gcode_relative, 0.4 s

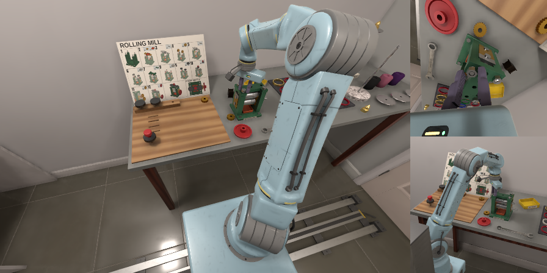R 547 -134 164, 0 0 -100, 76 64 0, 25. Base. Camera 13 166 556, 61 -16 -78, -25 -97 0

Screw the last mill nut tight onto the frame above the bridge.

G91 G1 X-8.3 Y3.6 Z0.2 A0.4 B-0.5 C46.2 S25.1
